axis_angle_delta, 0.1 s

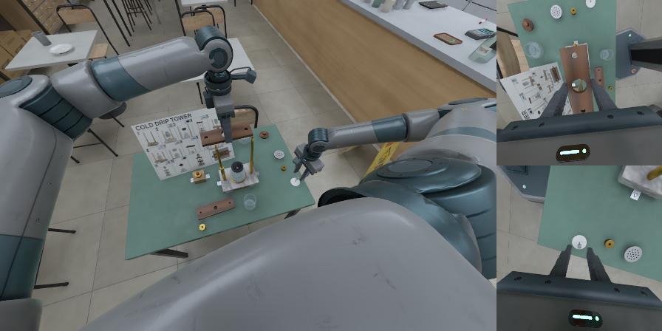R 348 -429 88, 0 0 -100, 100 0 0, 38. L 508 -144 370, -1 1 -100, -98 18 1, 57. Base. Camera 116 -34 806, 46 -23 -86, -44 -90 0

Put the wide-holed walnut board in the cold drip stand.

right position: 0.0 -0.1 0.0; rotation: 0.29 0.43 -0.86 0.4
left position: -0.6 -2.5 -1.9; rotation: -0.49 -0.72 -0.49 0.5; gripper: 4.2
base: 0.0 0.0 0.0
